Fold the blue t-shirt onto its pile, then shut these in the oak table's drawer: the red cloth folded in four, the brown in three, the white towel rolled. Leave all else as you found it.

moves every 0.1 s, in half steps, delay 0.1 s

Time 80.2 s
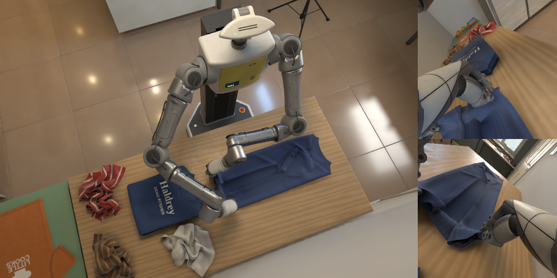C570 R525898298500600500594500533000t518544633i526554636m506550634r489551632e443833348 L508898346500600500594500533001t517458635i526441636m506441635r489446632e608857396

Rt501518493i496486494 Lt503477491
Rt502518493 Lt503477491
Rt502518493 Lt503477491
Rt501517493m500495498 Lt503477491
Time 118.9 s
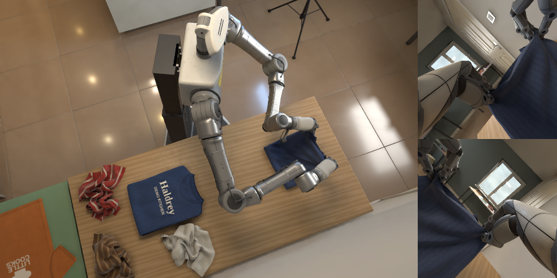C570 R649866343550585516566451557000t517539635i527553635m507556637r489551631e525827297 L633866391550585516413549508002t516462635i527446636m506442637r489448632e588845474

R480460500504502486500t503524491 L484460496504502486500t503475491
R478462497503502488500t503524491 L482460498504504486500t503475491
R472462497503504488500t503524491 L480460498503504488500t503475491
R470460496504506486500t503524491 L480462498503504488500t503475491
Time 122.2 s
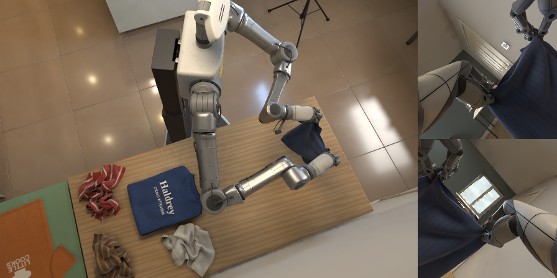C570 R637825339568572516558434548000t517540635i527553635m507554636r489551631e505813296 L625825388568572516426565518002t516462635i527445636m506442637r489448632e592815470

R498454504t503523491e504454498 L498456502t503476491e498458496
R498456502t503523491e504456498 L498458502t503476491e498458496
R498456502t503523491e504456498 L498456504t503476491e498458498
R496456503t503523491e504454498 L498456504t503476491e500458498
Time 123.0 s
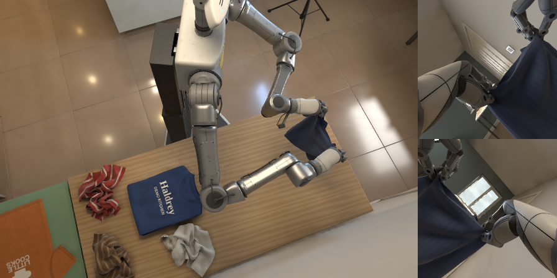C570 R637809339568572516558434548000t517540635i527553635m507554636r489551631e505798296 L625809388568572516426565518002t516462635i527445636m506442637r489448632e592799471

Rt503523491 L498498502t503476491
Rt503523491 Lt503476491
Rt503523491 Lt503476491
Rt503523491 Lt503476491
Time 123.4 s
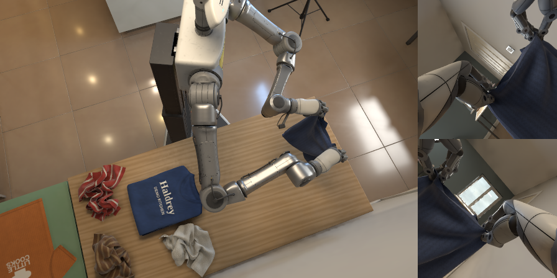C570 R637810339568572516558434548000t517540635i527553635m507554636r489551631e504797296 L625810388568572516426565518002t516462635i527445636m506442637r489448632e592799471

Rt503523491 Lt503476491
R498496504t503523491 Lt503476491
Rt503523491 Lt503476491
Rt503523491 Lt503476491
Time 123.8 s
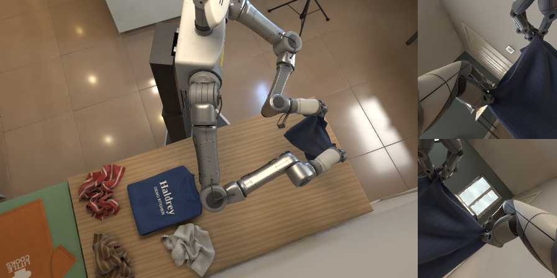C570 R637809339568572516558434548000t517540635i527553635m507554636r489551631e504797296 L625809388568572516426565518002t516462635i527445636m506442637r489448632e592799471

Rt503523491 Lt503476491
Rt503523491 Lt503476491
Rt503523491 Lt503476491
Rt503523491 Lt503476491
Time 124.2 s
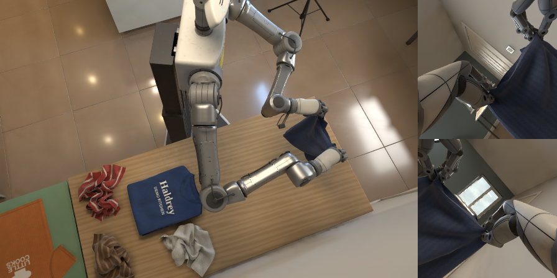C570 R637809339568572516558434548000t517540635i527553635m507554636r489551631e504797296 L625810388568572516426565518002t516462635i527445636m506442637r489448632e592799471

Rt503523491 Lt503476491
Rt503523491 Lt503476491
Rt503523491 Lt503476491
Rt503523491 Lt503476491
Rt503523491 Lt503476491
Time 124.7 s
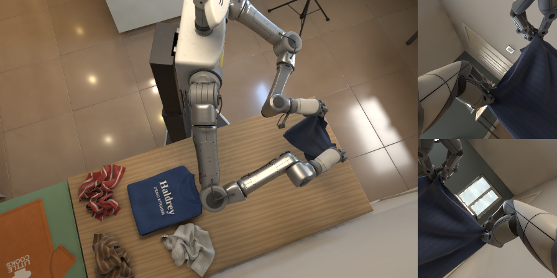C570 R637809339568572516558434548000t517540635i527553635m507554636r489551631e504797296 L625810388568572516426565518002t516462635i527445636m506442637r489448632e592799471

Rt503523491 Lt503476491
Rt503523491 Lt503476491
Rt503523491 Lt503476491
Rt503523491 Lt503476491
Rt503523491 Lt503476491
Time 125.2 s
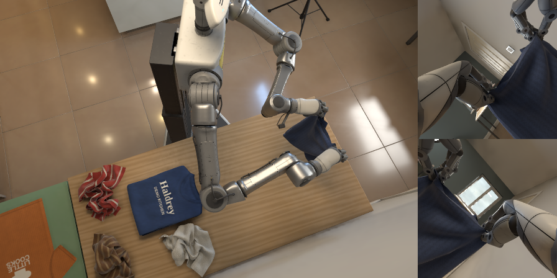C570 R637809339568572516558434548000t517540635i527553635m507554636r489551631e504797296 L625809388568572516426565518002t516462635i527445636m506442637r489448632e592799471

Rt503523491 Lt503476491
Rt503523491 Lt503476491
Rt503523491 Lt503476491
Rt503523491 Lt503476491
Rt503523491 Lt503476491
Rt503523491 Lt503476491
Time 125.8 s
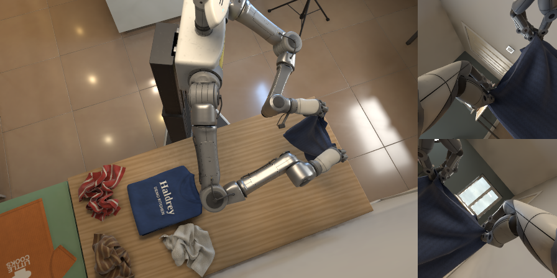C570 R637809339568572516558434548000t517540635i527553635m507554636r489551631e504797296 L625809388568572516426565518002t516462635i527445636m506442637r489448632e592799471

Rt503523491 Lt503476491
Rt503523491 Lt503476491
Rt503523491 Lt503476491
Rt503523491 Lt503476491
Rt503523491 Lt503476491
Rt503523491 Lt503476491
Rt503523491 Lt503476491
Rt503523491 Lt503476491
Rt503523491 Lt503476491
Rt503523491 Lt503476491
Rt503523491 Lt503476491
Rt503523491 Lt503476491
Rt503523491 Lt503476491
Rt503523491 Lt503476491
Rt503523491 Lt503476491
Rt503523491 Lt503476491
Rt503523491 Lt503476491
Rt503523491 Lt503476491
Rt503523491 Lt503476491
Rt503523491 Lt503476491
Rt503523491 Lt503476491 B500500498
Rt503523491 Lt503476491 B500501494
Rt503523491 Lt503476491 B500503489
Rt503523491 Lt503476491 B500504483
Rt503523491 Lt503476491 B501505478
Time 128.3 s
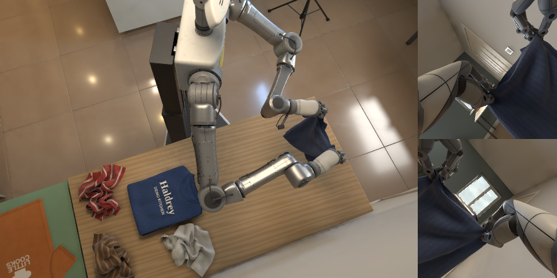C570 R635810337568572515559434547000t517540635i527553635m507554636r489551631e502797297 L624810386568572515427565520002t516462635i527445636m506442637r489448632e593799469

Rt503523491 Lt503476491 B501506473
Rt503523491 Lt503476491 B501507468
Rt503523491 Lt503476491 B501508464
Rt503523491 Lt503476491 B501509459
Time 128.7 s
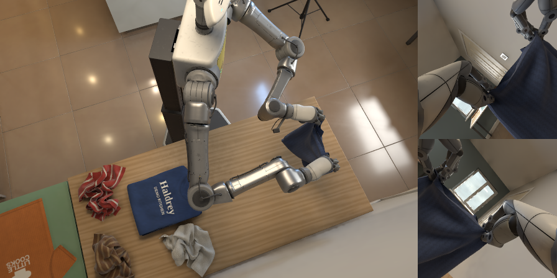C570 R625809326569572508563434541000t517540635i527553635m507554636r489551631e486797299 L619810376569572508429565526002t516462635i527445636m506442637r489448632e596799460

Rt503523491 Lt503476491 B501510454
Rt503523491 Lt503476491 B501511450
Rt503523491 Lt503476491 B501512446
Rt503523491 Lt503476491 B502512442
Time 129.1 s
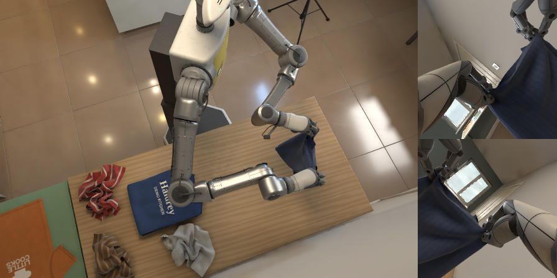C570 R610809313570572500568434533000t517540635i527553635m507554636r489551631e471797303 L610809364569572499433565535002t516462635i527445636m506442637r489448632e597799452

Rt503523491 Lt503476491 B502513438
Rt503523491m499492496 Lt503475491 B502514435
Rt503523491 Lt503476491 B502515431
Rt503523491 Lt503476491 B502516428
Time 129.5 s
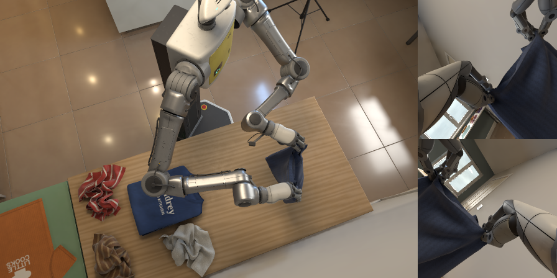C570 R584810297568572487573434520000t517540635i527553635m507554636r489551631e446797313 L594810347568572486440565547002t516462635i527445636m506443637r489449632e598799436

Rt503523491 Lt503476491 B502517425
Rt503523491 Lt503476491 B503517423
Rt503523491 Lt503476491 B503517421
Rt503523491 Lt503476491 B503517420
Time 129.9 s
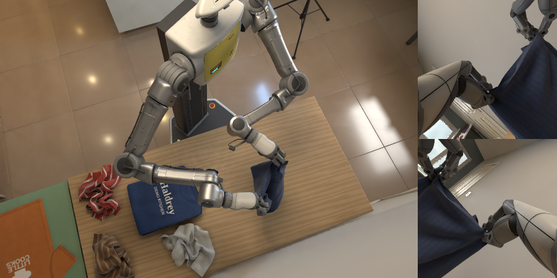C570 R550809286564572471575434503000t517540635i527553635m506553636r489551631e419797333 L571809332563572471453565559001t516462635i527446636m506443637r489449631e595799417

Rt503523491 Lt503476491 B503518418
Rt503523491 Lt503476491 B503518416
Rt503523491 Lt503476491 B502518416
Rt503523491 Lt503476491 B502518416
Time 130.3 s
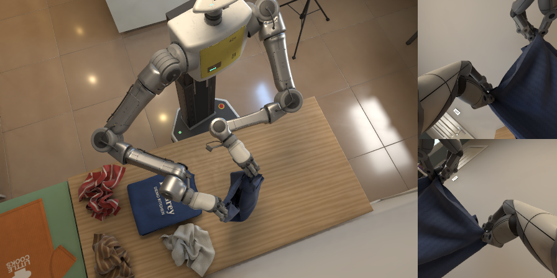C570 R510810281554572456574434484000t517540635i527553635m506553636r489551631e395797360 L542810321554572456469565569001t516462635i527446636m506443637r489449631e586799398

Rt503523491 Lt503476491 B503519415
Rt503523491 Lt503476491 B503519415
Rt503523491 Lt503476491 B503519415
Rt503523491 Lt503476491 B503518416
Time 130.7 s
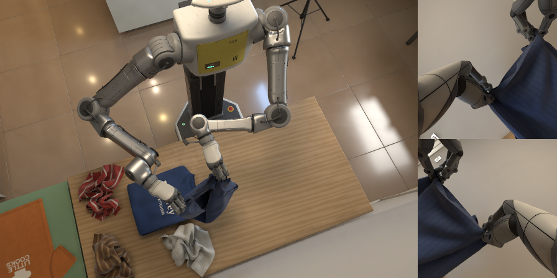C570 R469809288541572444567434466000t517540635i527552635m506553636r489551631e378797394 L510809318541572444488565575001t517461635i527446636m506443637r489449631e573799381

Rt503523491 Lt503476491 B503518417
Rt503523491 Lt503476491 B503518418
Rt503523491 Lt503476491 B503517419
Rt503523491 Lt503477491 B502517422
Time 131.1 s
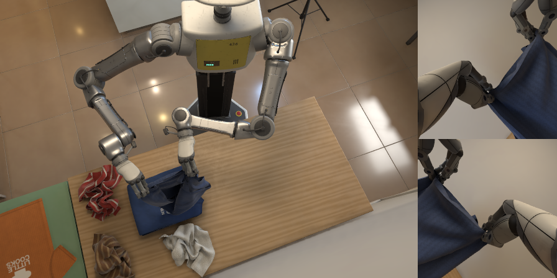C570 R432809305526572435556434450000t517540635i527552635m506553636r489551631e371797430 L479810323525572435508565575000t517461635i527446636m506443637r489449631e556799368

Rt503523491 Lt503476491 B502517425
Rt503523491 Lt503476491 B503516427
Rt503523491 Lt503476491 B503515430
Rt503523491 Lt503476491 B502515432
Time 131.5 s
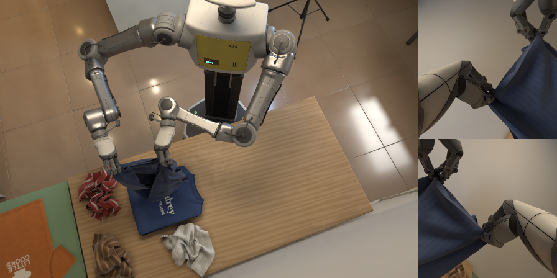C570 R403809328510572431543434438000t517540635i527552635m506553636r489551631e373797463 L453809335510572431525565572001t517461635i527446636m506443637r489449631e538799360

Rt503523491 Lt503476491 B502514435
Rt503523491 Lt503477491 B502513439
Rt503523491 Lt503477491 B501512444
Rt503523491 Lt503477491 B501511448
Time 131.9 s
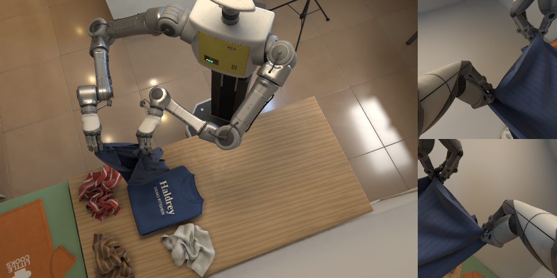C570 R383809352496572430529434431000t517540635i527552635m506553636r489551631e380797491 L433809349496572431539565565000t517461635i527446636m506443637r489449631e521799357

Rt503523491 Lt503477491 B501510452
Rt503523491 Lt502477491 B501510456
Rt503523491 Lt502477491 B501509461
Rt503523491 Lt502477491 B501508465
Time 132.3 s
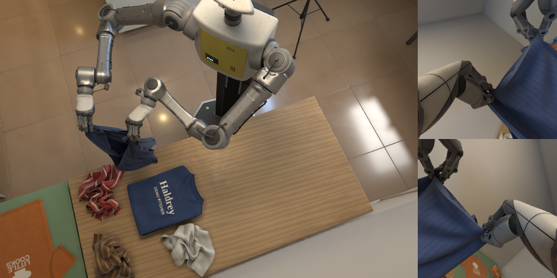C570 R371809373486572432519434427000t517540635i527552635m506553636r489551631e389797511 L420809362485572432548565559000t517461634i527446636m506443637r489449631e509799357

Rt503523491 Lt502477491 B501506470
Rt503523491 Lt502477491 B501505475
Rt503523491 Lt502477491 B500505480
Rt503523491 Lt502477491 B500504485
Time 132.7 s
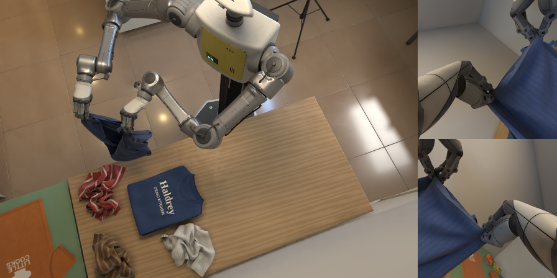C570 R365809387479572433512434426000t517540635i527552635m506553636r489551631e397797523 L414809372479572434553565554000t517461634i527446636m506443637r489449631e501799358

Rt503523491 Lt502477491 B500502491
Rt503523491 Lt502477491 B500500496
Rt503523491 Lt502477491
Rt503523491 Lt502477491
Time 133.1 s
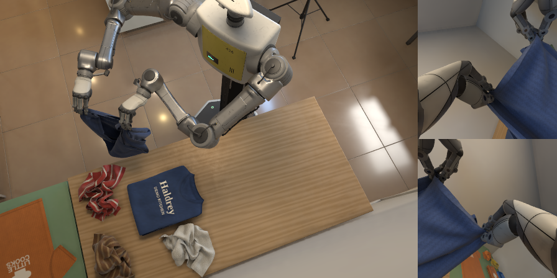C570 R364809392477572434510434425000t517540635i527552635m506553636r489551631e399797526 L412809375477572435555565552000t517461634i527446636m506443637r489449631e499799359

Rt503523491 Lt502477491
Rt503523491 Lt502477491
Rt503523491 Lt502477491
Rt503523491 Lt502477491
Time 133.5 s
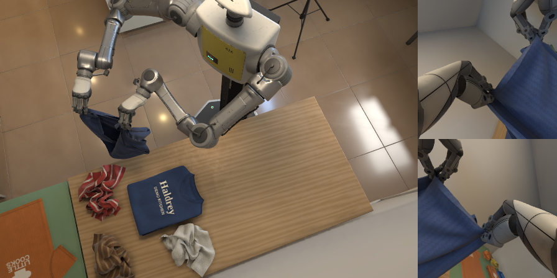C570 R364809392477572434509434425000t517540635i527552635m506553636r489551631e399797526 L411809375477572435555565552000t517461634i527446636m506443637r489449631e499799359

Rt503523491 Lt502477491
Rt503523491 Lt502477491
Rt503523491 Lt502477491
Rt503523491 Lt502477491
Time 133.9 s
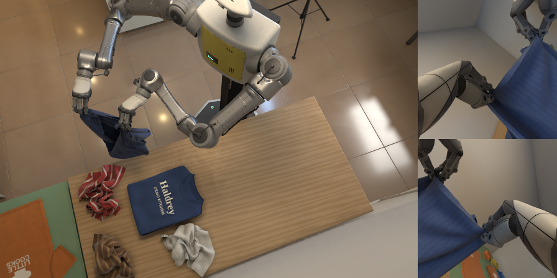C570 R364809392477572434509434425000t517540635i527552635m506553636r489551631e399797526 L411809375477572435555565552000t517461634i527446636m506443637r489449631e499799359

Rt503523491 Lt502477491
Rt503523491 Lt502477491
Rt503523491 Lt502477491
Rt503523491 Lt502477491
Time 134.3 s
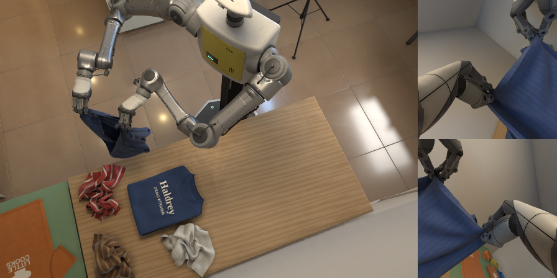C570 R364809392477572434509434425000t517540635i527552635m506553636r489551631e399797526 L411809375477572435555565552000t517461634i527446636m506443637r489449631e499799359

Rt503523491 Lt502477491
Rt503523491 Lt502477491
Rt503523491 Lt502477491
Rt503523491 Lt502477491
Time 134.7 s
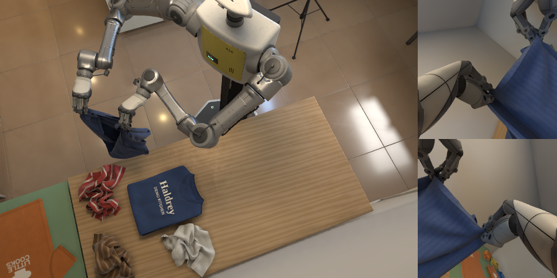C570 R364809392477572434509434425000t517540635i527552635m506553636r489551631e399797526 L411809375477572435555565552000t517461634i527446636m506443637r489449631e499799359

Rt503523491 Lt502477491
Rt503523491 Lt502477491
Rt503523491 Lt502477491
Rt503523491 Lt502477491
Rt503523491 Lt502477491
R509496493500502500500t503523491 L507496489500502500500t502477491
R518494480500506500500t503523491 L514496469500506500500t502477491
R526494471500510502500t503523491 L517494456500510502500t502477491
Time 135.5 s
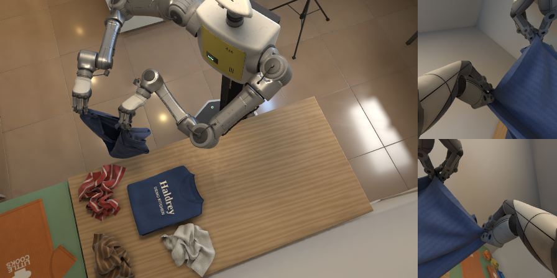C570 R364809391477572434509434425000t517540635i527552635m506553636r489551631e400799525 L412809374477572435555565552000t517461634i527446636m506443637r489449631e499799358

R528492469500512502500t503523491 L518494452500512502500t502477491
R526492469500512500500t503523491 L518494452500512500500t502477491
R524492471498512500500t503523491 L518492454498510500500t502477491e538484452
R525494473498510502500t503523491 L517492456498510502500t502477491e540484454
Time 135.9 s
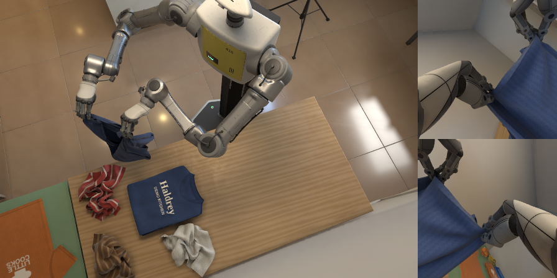C570 R369808384471572436503434425000t517540635i527552635m506553636r489551631e405815515 L414809364471572437559565547000t517461634i527445636m506444637r489449631e508798347

R525494473500510502500t503523491 L515492456500510502500t502477491e543488457
R526494471500512502500t503523491 L518494454500510500500t502477491e545486457
R526492469500512502500t503523491 L518494452500512500500t502477491
R526494469500510500500t503523491 L518494452500512502500t502477491
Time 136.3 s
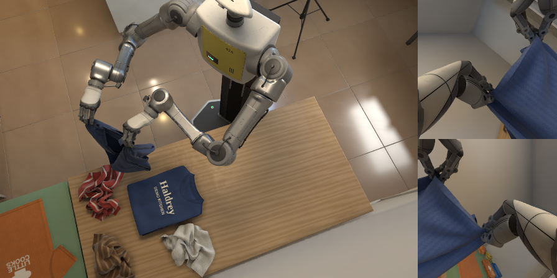C570 R373808378466571438497434425000t517540635i527552635m506553636r489551631e411826504 L417808354466571438562566542000t517461634i527445636m506444637r489449631e517795338

R526492471500510500500t503523491 L518494454500510502500t502477491
R523494473500512502500t503523491 L514494453498510500500t502477491
R522494470498512502500t503523491 L509494455498512502500t502477491e544480469
R520496468498512502500t503523491 L507494455500512502500t502477491e544480471
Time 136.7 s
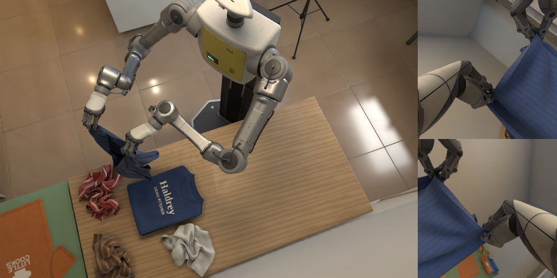C570 R377807372461571441491434426000t517540635i527552635m506553636r489551631e416833492 L420807343461571441566566536000t517461634i527445636m506444637r489449631e528792330

R520496468500512502500t503523491 L507494455500512502500t502477491e541480475
R520494470500512502500t503523491 L506496452498512502500t502477491e541482477
R520496470498512502500t503523491 L506496452498512502500t502477491e541484479
R520496470498512504500t503523491 L505496454500512502500t502477491e541486481
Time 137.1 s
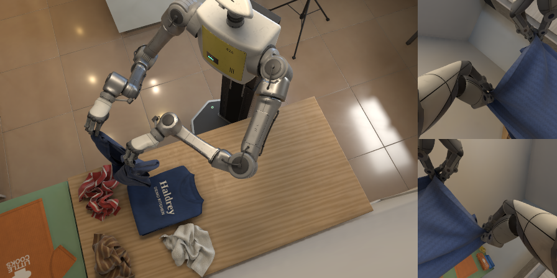C570 R381806365455570445485433427000t517540635i527552635m506553636r489551631e423838480 L420806333455570444568567529000t517460634i527445636m506444637r489449631e537788324

R520494470498512504500t503523491 L505494454500512502500t502477491e538484482
R520496470498512502500t503523491 L505496454498512502500t502477491e538486484
R520496470500512502500t503523491 L505496454498512504500t502477491e534488488
R518496470500512502500t503523491 L505496454500512504500t502477491
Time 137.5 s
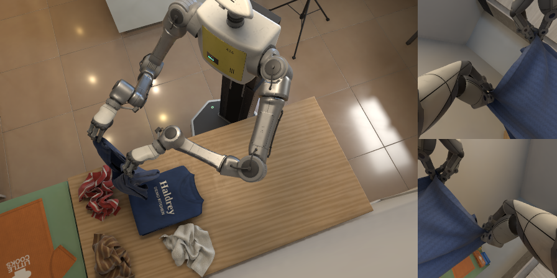C570 R384806358449568448480431430000t517540635i527552635m506553636r489551631e431842469 L420806323450569447570568523000t517460634i527445636m506444636r489449631e545784320

R518496470498512502500t503523491 L505496454500512502500t502477491
R520496470498510502500t503523491e524500454 L505496456498512502500t502477491
R520494470498510502500t503523491e506494464 L503494456498512502500t502477491
R518496470498512502500t503523491e496488467 L501494456500514502500t502477491
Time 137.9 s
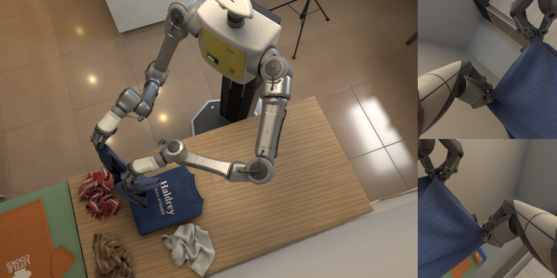C570 R388805351444567452474431433000t517540635i527552635m506553636r489551631e437842458 L421806312444567451570569516000t517460634i527445636m506444636r489449631e552782318

R518498468500514502500t503523491e492484467 L499496456500514502500t502478492
R518500468500514502500t503523491e492482467 L499496456500512502500t502478492
R518498466500512502500t503523491e490480467 L499498454500512502500t502478492
R518498468500512502500t503523491e486478466 L499498456500514502500t502478492
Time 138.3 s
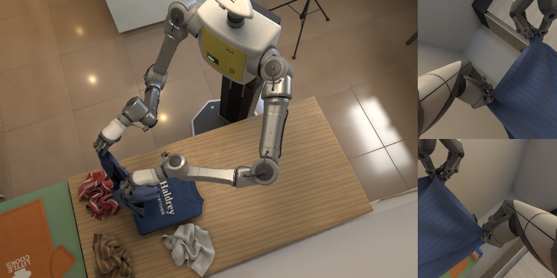C570 R391805343439566457469430436000t517540635i527552635m506553636r489551631e436840452 L420805302439567457571570509000t517460634i527446636m506444636r489449631e556782318

R520498468498512500500t503523491e486476464 L499498456498514502500t502478491
R520498466498512500500t503523491e486474462 L499498456498514502500t502478491
R518498466500512502500t503523491e485472460 L499496458500514502500t502478492
R518500468500512502500t503523491e485470460 L499498458500512502500t502478492
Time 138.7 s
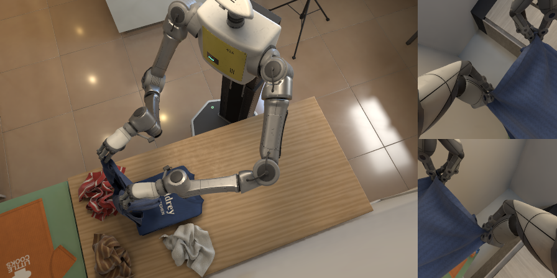C570 R395805336434566463463429440000t517540635i527552635m506553636r489551631e434835444 L419805292435566463571571500000t517460634i527446636m506444636r489449631e557788319

R518500468500512500500t503523491e487466458 L499498456500512502500t502478492
R518498468500512500500t503523491e489464456 L499498456500512502500t502478492
R518498468500512500500t503523491e491462455 L499498458500512502500t502478491
R518498468500512502500t503523491e494462453 L499498458498512502500t502478491
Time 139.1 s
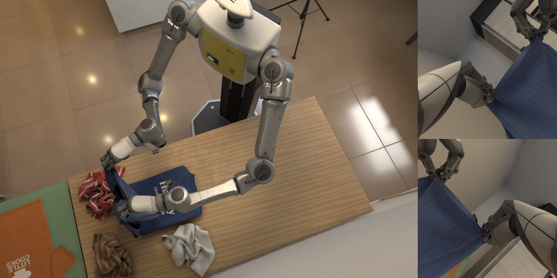C570 R399805328430565469458429444000t517540635i527552635m506553636r489551631e431828436 L419806282431565470570571494000t517460634i527446636m506444636r489449631e552797324

R518496468498512502500t503523491e496460451 L497496457498512502500t502478491
R515496476498510500500t503523491e499466462 L498496470500510502500t502478492
Rt503523491 L499494488t502478492
Rt503523491 Lt502478492
